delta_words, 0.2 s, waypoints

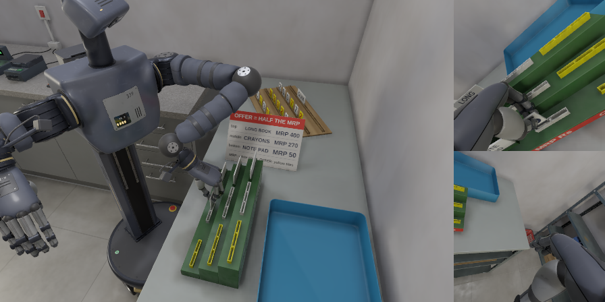R -393 487 332, 0 100 0, 61 0 -79, 96, tips 15 -12 123, 21 106 124, 4 106 125, -13 107 122, -28 104 102. L -61 699 575, 7 100 -1, -97 7 24, 0, tips 15 -41 124, 24 -55 125, 6 -55 125, -10 -42 56, -22 -42 51. Base. Camera 1641, -1 66 76, 100 1 0

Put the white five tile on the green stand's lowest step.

R right 0t500500500 L right 1 down 5 away 1t502485494i498507497m500507496r499500500l500500500 B500500500
